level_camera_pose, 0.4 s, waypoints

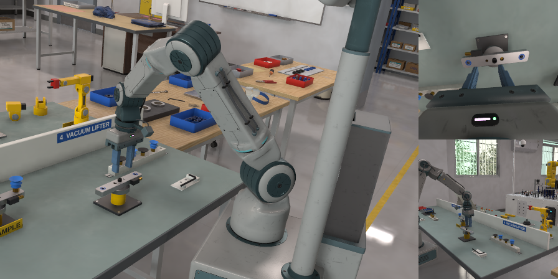R -179 598 1277, -3 100 3, -56 1 -83, 45. Camera 717, 5 35 94, 99 -14 0
R455649569497600503444501417045

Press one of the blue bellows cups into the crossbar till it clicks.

R456647585489599512518514403045
